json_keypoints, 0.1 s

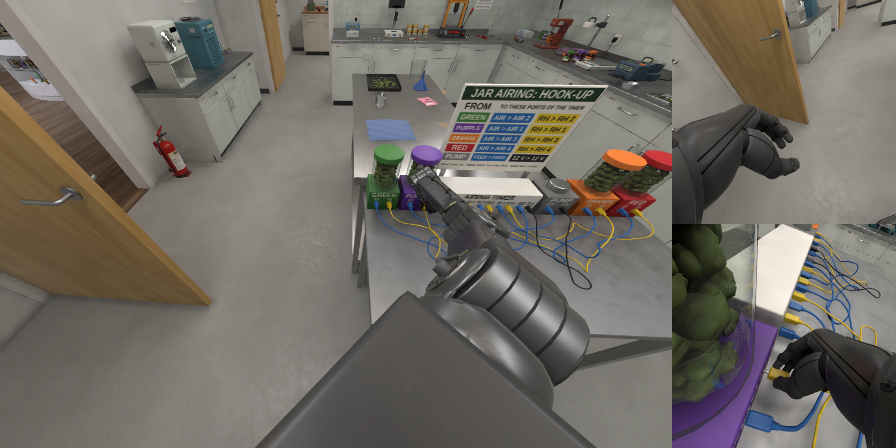R 352 -745 46, 38 -17 -91, -78 -60 -21, 7, tips 10 30 104, 21 49 105, 5 51 104, -8 36 47, -18 35 43. L 334 401 141, 4 -37 -93, -100 -8 0, 21, tips 12 -22 105, 20 -56 106, 5 -56 105, -8 -34 56, -18 -33 50. Base. Head -42 48. Camera 108 -53 660, 50 -45 -74, -67 -74 0
{"right": {"points": [307.3, -725.1, 155.8, 363.0, -737.4, 49.3, 342.0, -753.5, 43.7], "thumb": [10.1, 30.0, 103.9], "index": [20.6, 48.5, 105.3], "middle": [4.8, 50.9, 104.4], "ring": [-8.3, 35.9, 46.8], "little": [-18.3, 34.7, 43.0]}, "left": {"points": [330.1, 445.4, 251.8, 313.9, 398.8, 140.5, 354.7, 402.3, 140.6], "thumb": [12.1, -22.3, 104.7], "index": [19.8, -55.9, 105.7], "middle": [5.4, -55.9, 105.0], "ring": [-8.2, -34.0, 55.5], "little": [-18.0, -33.2, 50.0]}, "base": [0.0, 0.0, 0.000], "head": [-0.734, 0.838]}

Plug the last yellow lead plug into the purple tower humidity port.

{"right": {"points": [310.7, -725.4, 152.0, 367.3, -743.5, 47.3, 352.0, -755.5, 43.0], "thumb": [21.0, 72.8, 73.7], "index": [14.9, 23.3, 91.3], "middle": [3.9, 28.2, 90.9], "ring": [-8.4, 36.0, 46.5], "little": [-18.0, 34.7, 43.3]}, "left": {"points": [330.5, 445.7, 251.5, 314.3, 399.2, 140.1, 355.2, 402.7, 140.3], "thumb": [12.3, -22.3, 104.7], "index": [19.0, -56.5, 105.7], "middle": [5.1, -55.7, 105.4], "ring": [-8.2, -34.0, 54.9], "little": [-17.5, -33.3, 49.2]}}
